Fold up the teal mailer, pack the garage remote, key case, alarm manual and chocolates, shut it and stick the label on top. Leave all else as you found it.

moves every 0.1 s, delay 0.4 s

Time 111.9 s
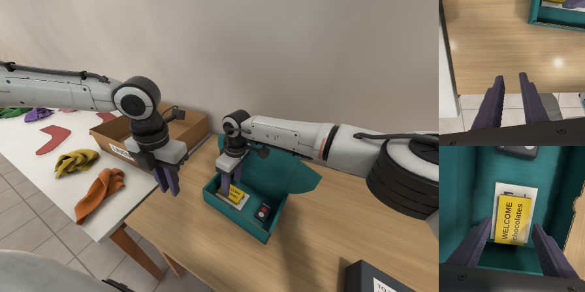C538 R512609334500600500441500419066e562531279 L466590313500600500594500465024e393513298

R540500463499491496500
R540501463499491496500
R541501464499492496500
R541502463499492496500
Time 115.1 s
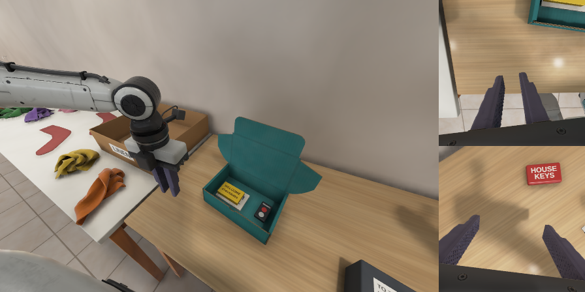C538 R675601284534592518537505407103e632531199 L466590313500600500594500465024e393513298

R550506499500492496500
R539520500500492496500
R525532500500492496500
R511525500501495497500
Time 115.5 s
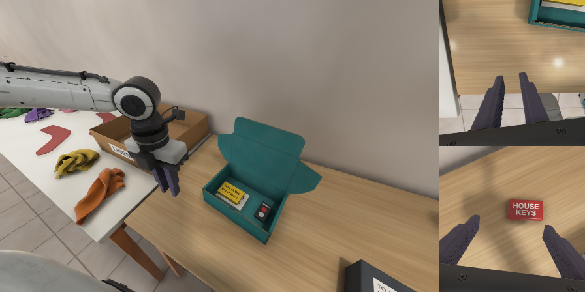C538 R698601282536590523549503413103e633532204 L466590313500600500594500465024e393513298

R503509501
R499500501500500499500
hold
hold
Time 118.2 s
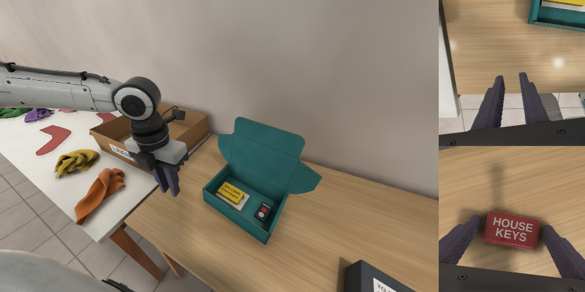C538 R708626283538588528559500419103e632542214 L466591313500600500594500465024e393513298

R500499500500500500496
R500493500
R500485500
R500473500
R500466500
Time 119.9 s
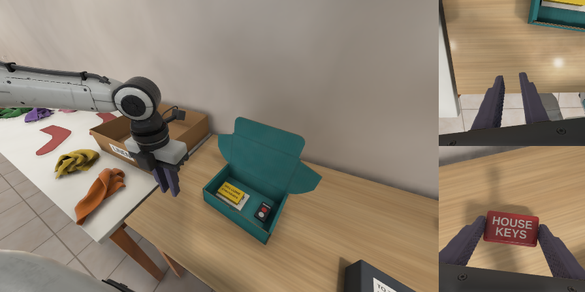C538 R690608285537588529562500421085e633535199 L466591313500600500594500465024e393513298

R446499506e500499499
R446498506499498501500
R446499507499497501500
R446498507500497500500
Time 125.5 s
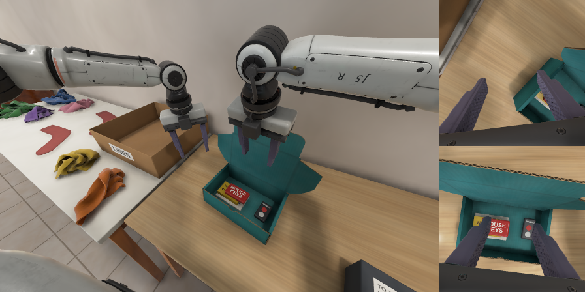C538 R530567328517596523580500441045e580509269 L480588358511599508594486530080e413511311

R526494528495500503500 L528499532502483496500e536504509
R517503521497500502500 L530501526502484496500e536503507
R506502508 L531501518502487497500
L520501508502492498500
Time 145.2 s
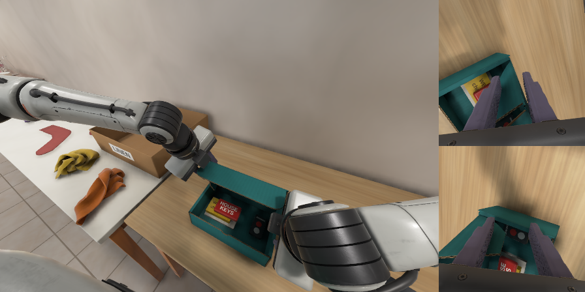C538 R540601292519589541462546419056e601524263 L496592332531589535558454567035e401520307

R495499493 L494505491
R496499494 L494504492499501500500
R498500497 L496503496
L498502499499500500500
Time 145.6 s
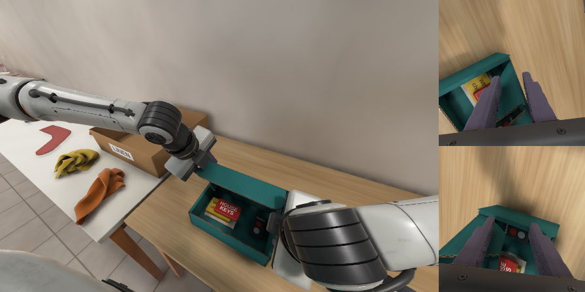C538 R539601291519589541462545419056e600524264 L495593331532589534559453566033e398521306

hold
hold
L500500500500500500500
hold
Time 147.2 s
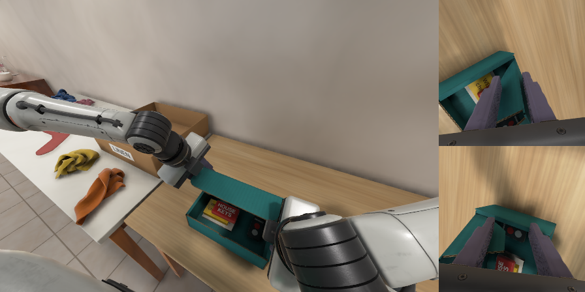C538 R538601289519589541462545419056e598524266 L492596328534588534559452565034e395524305

hold
L498504498499500500505
hold
hold
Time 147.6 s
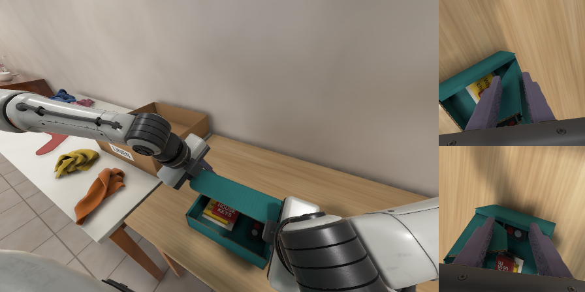C538 R537601289519589541462545419056e598524266 L492596328534588534559452565029e395524305

L500502499499500501500
L501501499499500501497
hold
L500501499500500500508
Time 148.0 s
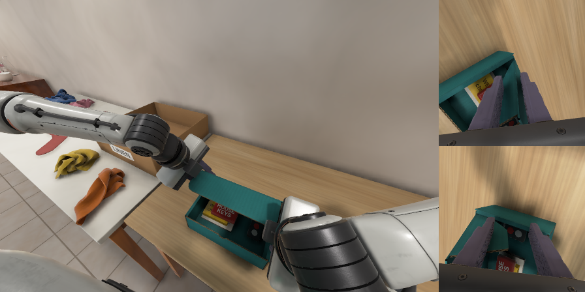C538 R537601289519589542462546419056e598524266 L492596328534588534558452565035e395524304

hold
hold
R498501498 L499503498498500499500
R497501496 L497504497497500499500
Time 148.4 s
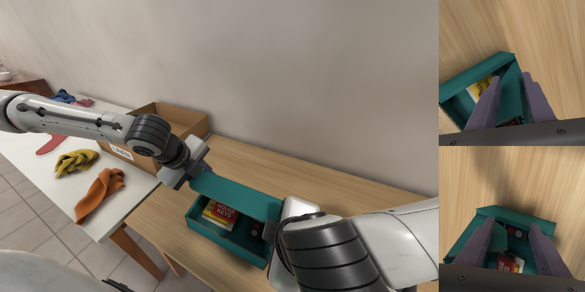C538 R537601289519589542462546419056e598524265 L492597328533588534559453566035e396524305

R497500495 L495506497497500500500
R497499495 L494506497496500501490
R499499495 L493507497496500502509
R502498495 L493507497496500503500
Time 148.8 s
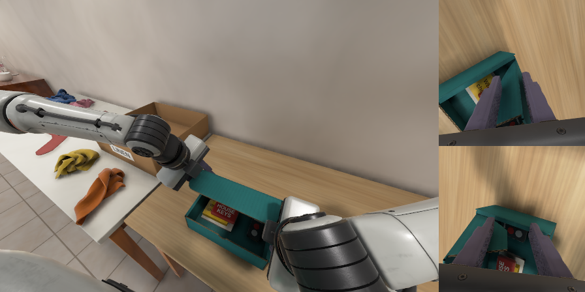C538 R537601288519589541462546419056e597524266 L492597328534588533558452566034e394525304

R507495494 L493507496496500503490
R510493495 L494506497496500502506
R507495497 L496505497497500502500
hold
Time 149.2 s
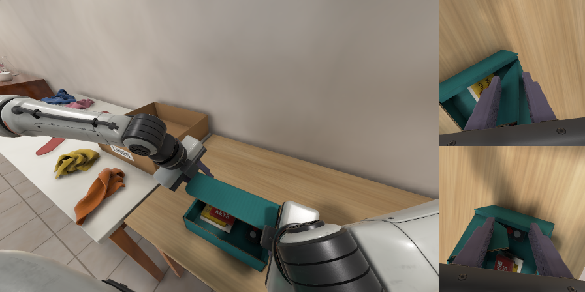C538 R537600286519589542463546419056e597524266 L489598326534590529559456568028e393526303

hold
R500500500
hold
hold
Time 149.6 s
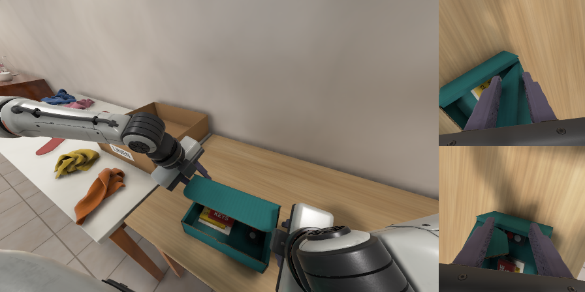C538 R539598284519589542462546419056e600523264 L488599326533591526559459569035e392526302

R503481501497500501500
R506464503494500503540
R507460507489500505540
R506463511485500506540
R504465515484500507534
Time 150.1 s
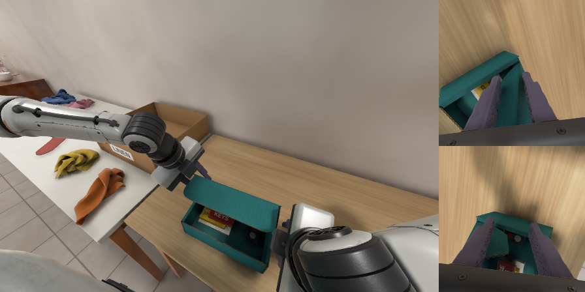C538 R540595284518590540462544418056e601521262 L488599326533591526559459569035e392526302

R501468516484500508500
R491476518484499508500
R479485520484499507500
R471494520484500506500
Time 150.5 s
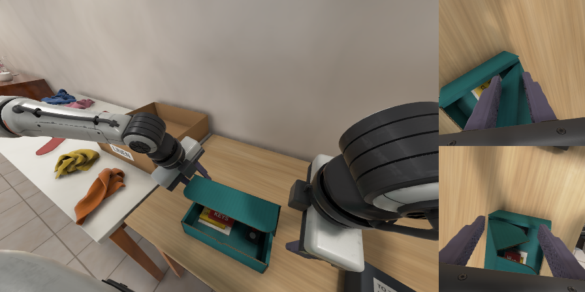C538 R542578289510597521459524412098e608517255 L488599326532591526559459569035e392526302

R468499518485500507500
R467502518485500507500
R467503518486500507500
R469512516490500505500
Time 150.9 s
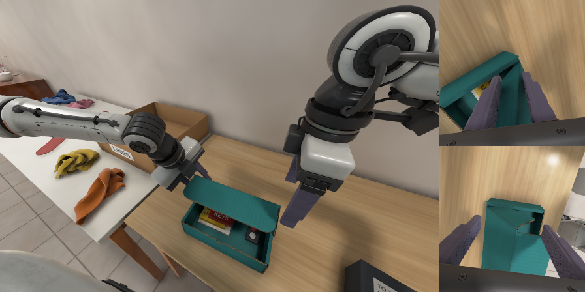C538 R533571297497600493459493409098e599518262 L488599326532591526559459569035e392526302

R473519513
R483519506
R492516498 L498502500
R496515490 L495501503
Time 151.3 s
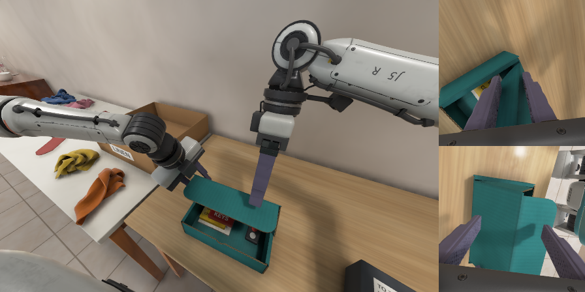C538 R521573304489596475461473412098e584523273 L488599326532591526559459569035e392526302

R494516486500500500500 L492499508
R493518484 L488494516
R493519484 L484489522
R494518486e504504499 L477482520
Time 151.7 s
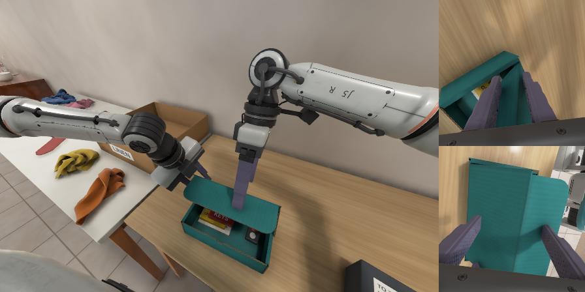C538 R515581302489596475461473412098e581527274 L487599326532591525560460570034e391526302

R495516488 L474479515
R497511492 L482486508
hold
L500499501
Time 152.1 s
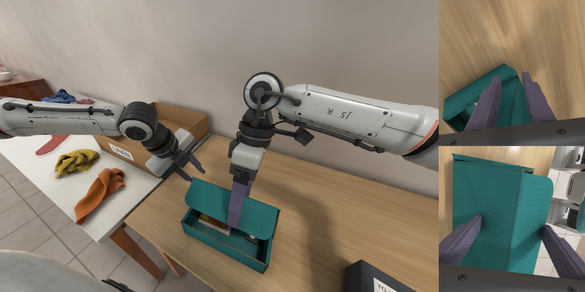C538 R512588297489596476461473412098e583529274 L480595334532591525560460570034e386528297

hold
R500501500500500500494
R500503499502501499500
R500505499505501498486
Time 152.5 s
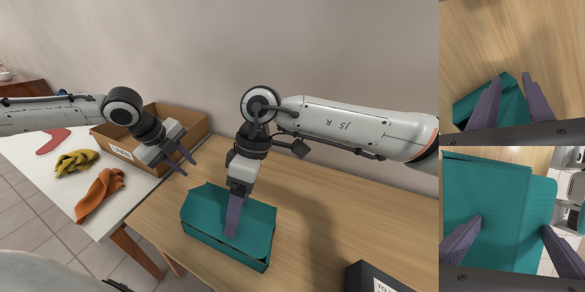C538 R511590295489596476461473412098e584530274 L475591336532591525560460570034e383529294

R500508499509500496500
R500510500512500494477
R500510501513500493500
R501509502514500494489
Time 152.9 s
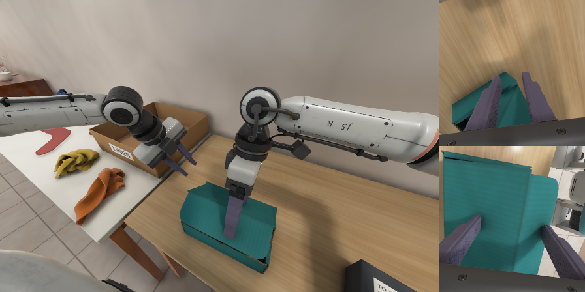C538 R511591295491597480460478411098e584529274 L475591336532591525560460570034e383529294

R502508504514500494500
R502508503512500494488
R502507504511500494500
R502507503510500495500
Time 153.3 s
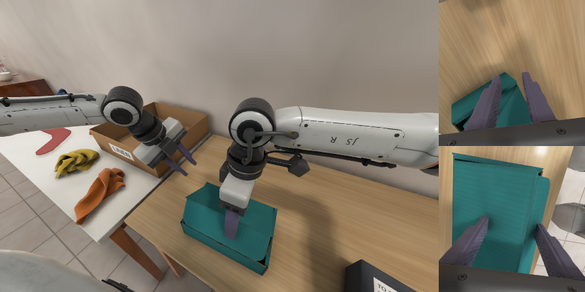C538 R512596295501600502459503409065e584525273 L475591336532591525560460570034e383529294

R502504504506500497500
hold
R500501501500500500500
R500502500501500500500
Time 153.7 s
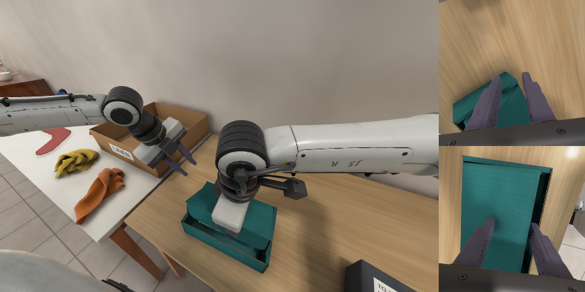C538 R512598296508598518459519411055e580521274 L475591336532591525560460570034e383529294

R499510498507500497500
R499517496512500494500
R499514497509500495500
hold
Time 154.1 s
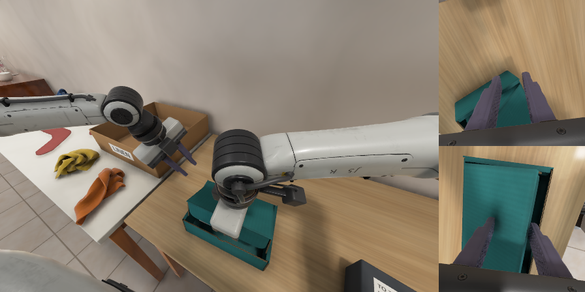C538 R512598297509598520460522411055e580521274 L475591336532591525560460570034e383529294

hold
R500501500
R500502499498500501518
R498504494493500503500
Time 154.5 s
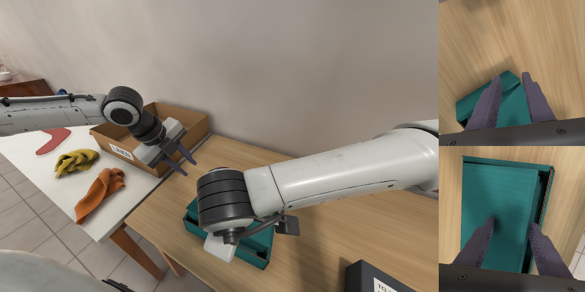C538 R512603296515594532461535415056e574520275 L475591336532591525560460570034e383529294

R496507489488499506500
R495510488485499507500
R496510491485500507500
R497511494484500507500
R498510497485500507500
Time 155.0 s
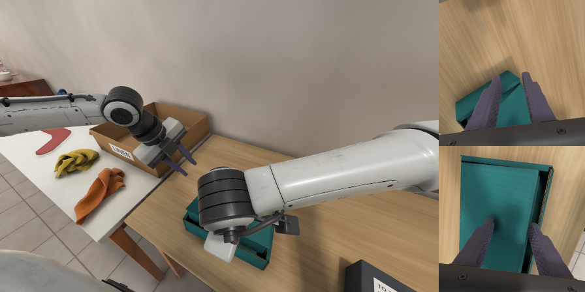C538 R511604294512596527460530413057e577522275 L475591336532591525560460570034e383529294

R499508498490500505500
R499505499
R499503499
R499501499
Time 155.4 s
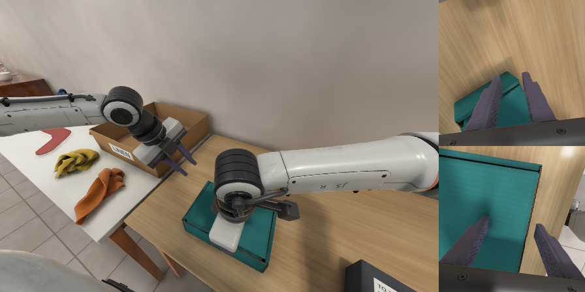C538 R510608291503600506459506409074e582530275 L475591336532591525560460570034e383529294

R499491499
R502480499500500500462
R516472499504500500500 L500500500
R531471499509499500500
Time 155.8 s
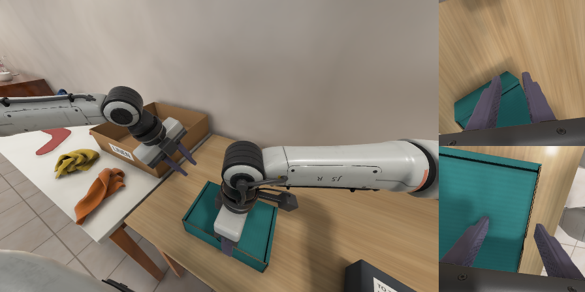C537 R510609291500600501459501409074e582531275 L475591336532591525560460570034e383529294

R542476501511499500500
R546481502511499500500
R547483503511500499500
R545485502510500499500
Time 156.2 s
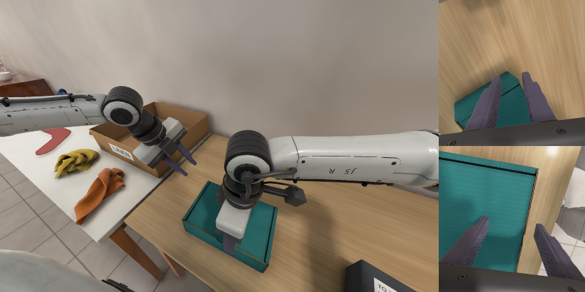C538 R515600291500600505459505409066e590525270 L476591336532591525560460570034e383529294

R528491501506500499500
hold
R500500501
hold
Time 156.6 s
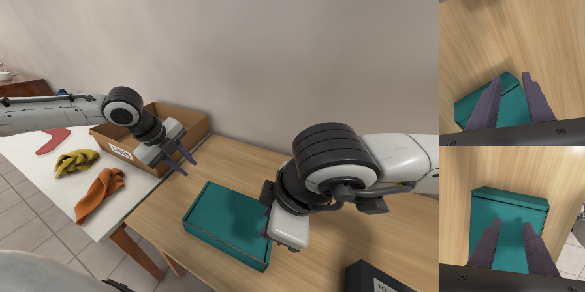C538 R537591292500597525460522411036e609521255 L475591336532591525560460570034e383529294

R500500500500500500500
hold
B497500497
B487500489
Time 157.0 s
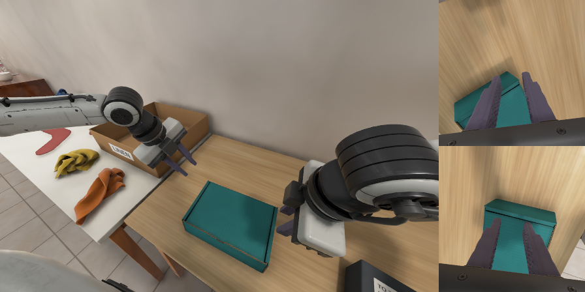C538 R539590292501597526460524412036e611521253 L475591336532591525560460570034e383529294

B474500477
R500499497 B461501465
L501499498 B450502455
B442503449
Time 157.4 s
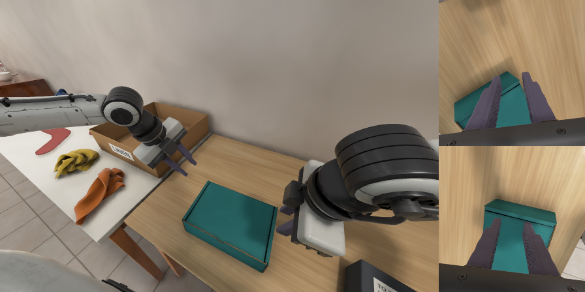C538 R539590292500597526460524412036e611521251 L475591336532591525560460570034e383529293

B439503445
L500499500 B439503444
B441503447
B447503453
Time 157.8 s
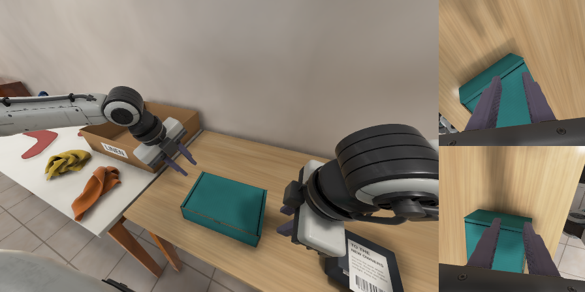C538 R539590291500597526460524411036e610521247 L476591336532591525560460570034e384529293

B456502460
L499501501 B468501470
B481500482
R500501502 L499501501
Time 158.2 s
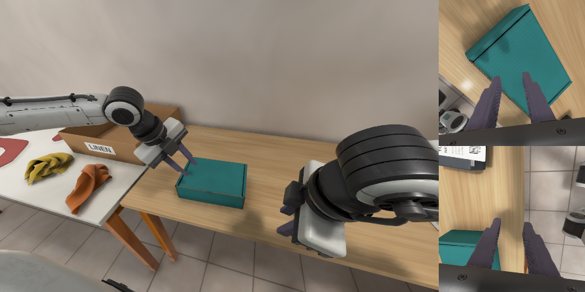C537 R539590292500596526460524412036e610521249 L476591336532591525560460570034e384529294

hold
hold
hold
hold
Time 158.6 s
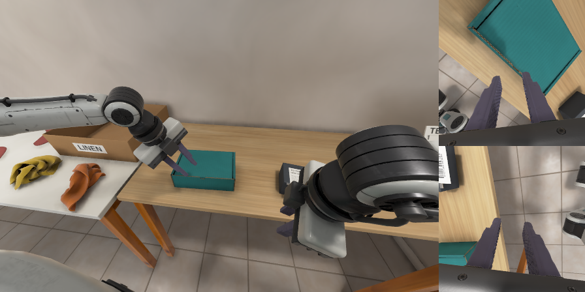C537 R539590292500596527460525412036e611521254 L476591336532591526560460570034e383529294

hold
hold
R514504513506498499500 L493503510497494502466
R528508527513496498500 L487506521493488504500
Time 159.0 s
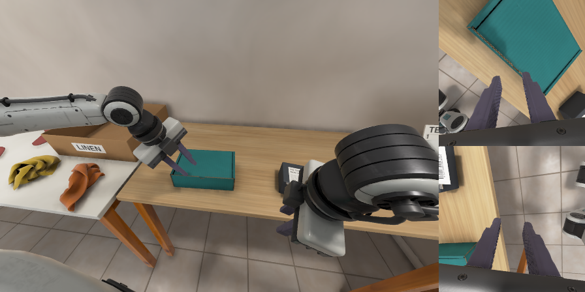C538 R539590292500596526460524412036e611521253 L475591336532591525560460570034e383529294

R534511532515495498500 L485507525492486505500
R533511532515495498500 L485506524492486506500
R533509532515495498500 L484506524492486506500
R534510531515495497500e517516473 L485507525493486505500
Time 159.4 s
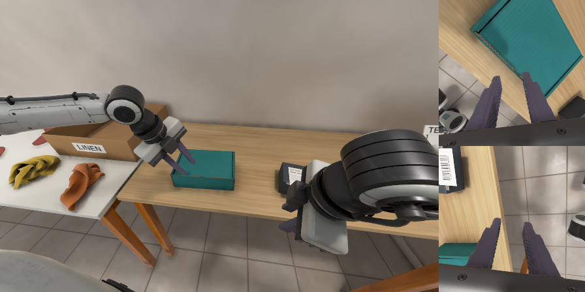C538 R545592298501594535463533413036e615524249 L473592340527593523554465577026e385528296

R533511531516495497500e515516473 L485507525493486505500
R531513530516495498500 L484507524493486505500
R525522524515496498500 L484506524493486505500
R517529516514496498500 L484507524492486506500e522495515
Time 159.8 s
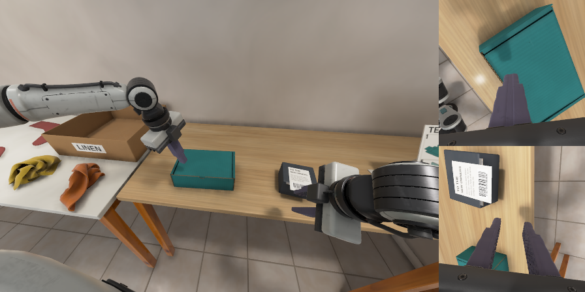C538 R561597313500582557472555421036e624532238 L465595352514598515537481591000e391526301

R508520508509497499500 L485507525492486506500e524495515
L486506523494487505500e523498514
R499500500 L491504514497492503500
hold
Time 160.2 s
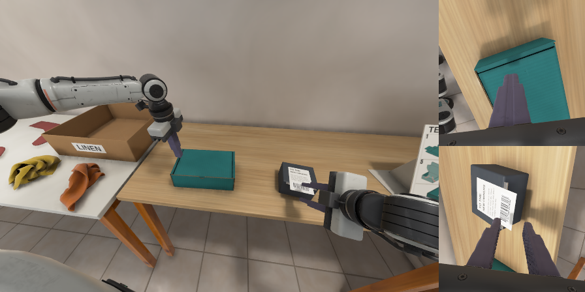C538 R570605322499570572478570432036e629542228 L459598361505600506520493598000e400524308

L500499500500500500500
hold
hold
hold
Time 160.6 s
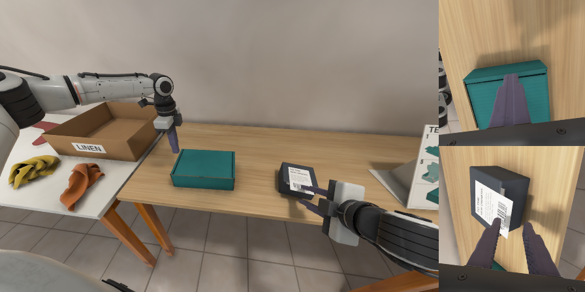C538 R571607322498567574479572434036e629544227 L455600368500600500508500600000e406524312

hold
hold
R500500501
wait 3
R503503509500499500500
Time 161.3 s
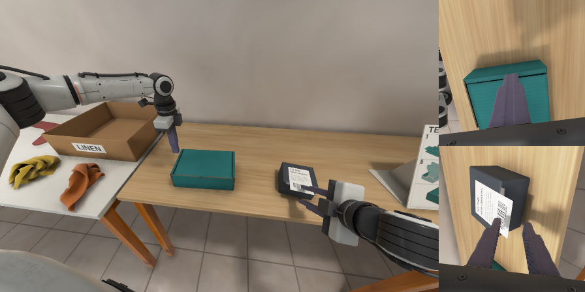C538 R571607322498567574479572434036e629544227 L455600368500600500508500600000e406524311

R505506517500498500500
R506506521
R507502520
R504492512
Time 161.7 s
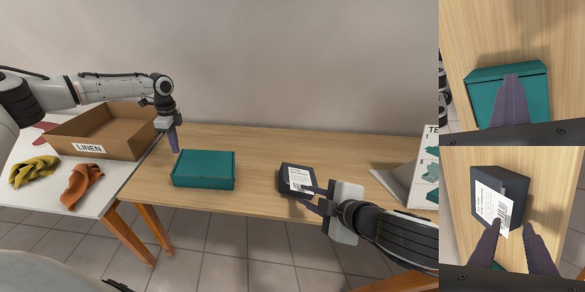C538 R572608325497568574480572433036e629544228 L455599368500600500508500600000e406524312

R501484503e500488501
R500487500e501490499
hold
hold
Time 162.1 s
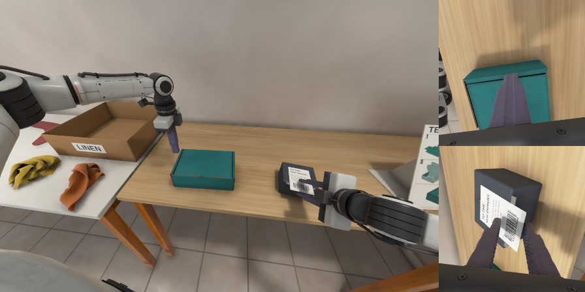C538 R573607332497568574480572433036e627543231 L455600368500600500508500600000e406524311

R500499500500500500464
hold
R500500500
hold
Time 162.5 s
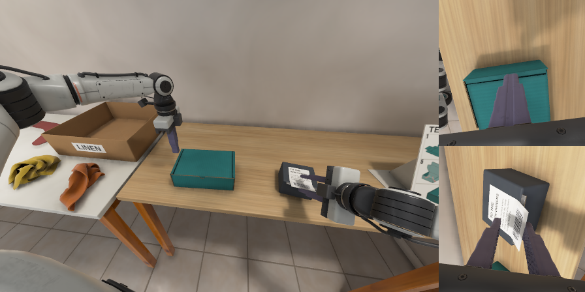C538 R573605331497568574480572433036e628541231 L455599368500600500508500600000e406524311

hold
hold
hold
hold
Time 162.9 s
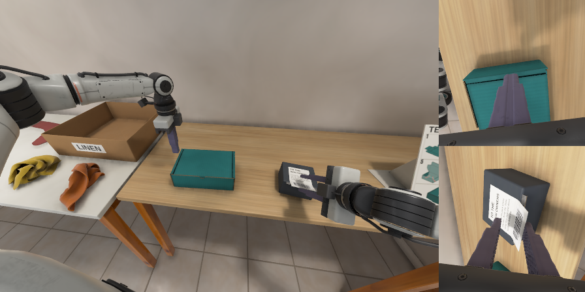C538 R573604331497568574480572433003e628541231 L455599368500600500508500600000e406524311

hold
hold
R501497503
R503485509
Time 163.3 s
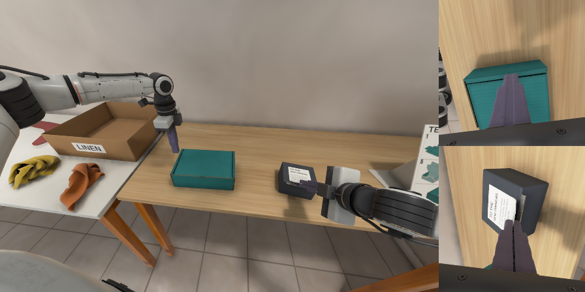C538 R573605331497568573480571433000e628540231 L455599368500600500508500600000e406524312

R505472516
R506466521
R505466519
R505466518
R505469518e495483507
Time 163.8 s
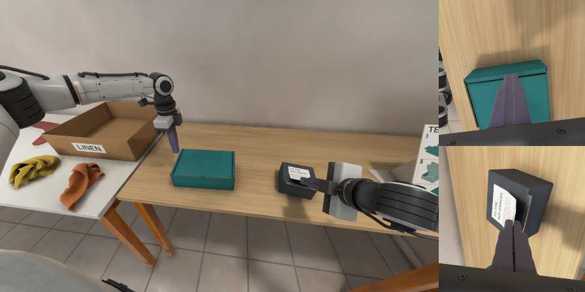C538 R575597335497568573480572433000e627537231 L455599368500600500508500600000e406524311

R504481511e497489504
R501493504e500496500
Re500499500 L500500500
hold
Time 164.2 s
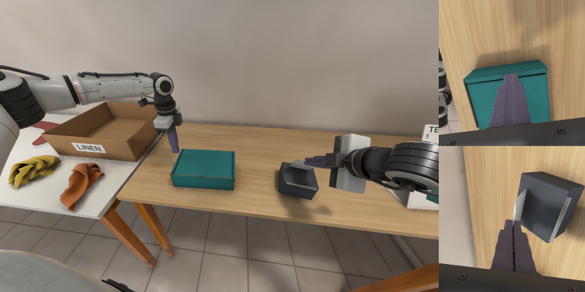C538 R577584343497568573480572433000e625530235 L455599368500600500508500600000e406524312

R497500500
R479501504500499500500
R460501508500497500500
R450500510500497500500
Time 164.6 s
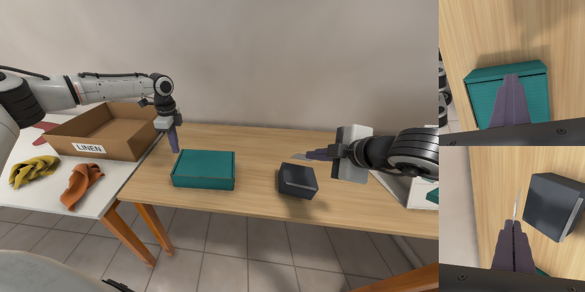C538 R577583344497568574480572433000e625529235 L455600368500600500508500600000e406524312

R449500510500497500500e476494534
R450501510499496500500
R450501509499496500500
R450500509500496500500
